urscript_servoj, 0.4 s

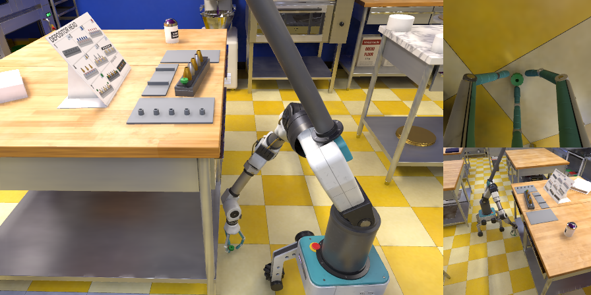R joints 40 45 -60 57 -124 34 79, 406 -367 19, 1 0 -100, -44 90 0, 42, tips 0 -27 199, 24 14 199, -23 14 200. Torso joints 26. Base. Camera 480 746 1438, -2 -83 -56, -100 4 -2
servoj([0.6962, 0.7776, -1.0535, 1.0023, -2.1628, 0.5933, 1.3798])
rq_move(194)
set_thumb([0.000, -0.027, 0.199])
set_index([0.024, 0.014, 0.199])
set_middle([-0.023, 0.014, 0.200])
set_torso([0.026])
set_base([0.000, 0.000, 0.0000])

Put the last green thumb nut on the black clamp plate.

servoj([0.6978, 0.7762, -1.0535, 1.0010, -2.1616, 0.5987, 1.3791])
rq_move(206)
set_thumb([0.000, -0.023, 0.199])
set_index([0.020, 0.012, 0.199])
set_middle([-0.019, 0.011, 0.200])
set_base([0.000, 0.000, 0.0003])
